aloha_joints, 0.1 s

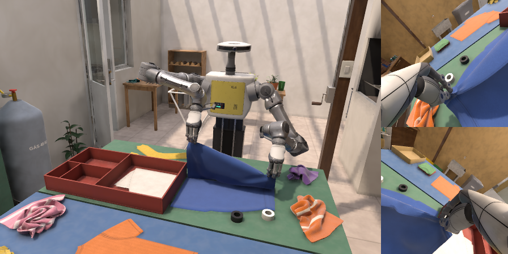R joints 98 54 -86 113 -118 73 -93, 597 -82 1065, 5 0 -100, 100 0 5, 0, tips 18 49 132, 22 64 136, 6 60 134, -11 56 131. L joints 18 37 -15 125 24 -92 35, 599 311 939, 4 0 -100, -100 0 -4, 0, tips 18 -46 133, 30 -55 135, 6 -58 135, -11 -52 132. Torso joints 751. Base. Camera 1817 242 1595, -90 -26 -34, -28 96 2
[0.317, 0.644, -0.259, 2.179, 0.411, -1.599, 0.616, 0.00, 0.018, -0.046, 0.133, 0.030, -0.055, 0.135, 0.006, -0.058, 0.135, -0.011, -0.052, 0.132, 1.708, 0.937, -1.500, 1.973, -2.065, 1.277, -1.617, 0.00, 0.018, 0.049, 0.132, 0.022, 0.064, 0.136, 0.006, 0.060, 0.134, -0.011, 0.056, 0.131, 0.751, 0.000, 0.000, 0.000]

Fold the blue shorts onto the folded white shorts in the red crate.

[0.315, 0.644, -0.258, 2.185, 0.410, -1.600, 0.617, 0.00, 0.021, -0.076, 0.118, 0.021, -0.039, 0.127, 0.006, -0.049, 0.130, -0.011, -0.051, 0.132, 1.710, 0.938, -1.499, 1.979, -2.066, 1.280, -1.612, 0.00, 0.021, 0.074, 0.119, 0.021, 0.042, 0.127, 0.006, 0.054, 0.131, -0.011, 0.056, 0.131, 0.751, 0.006, 0.000, 0.000]
